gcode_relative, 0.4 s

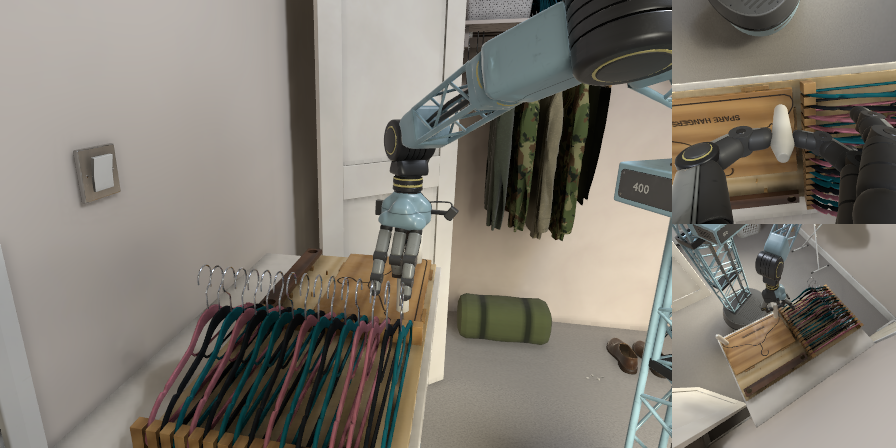R 581 -220 141, 3 3 -100, 61 79 4, 21, tips 0 -25 157, 30 94 176, 0 19 160, -30 98 175. Base. Camera 948 653 541, -23 -93 -30, -97 25 -1

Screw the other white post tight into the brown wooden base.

G91 G1 X-0.5 Y0.0 Z-6.6 A0.3 B-0.7 C0.0 S6.3
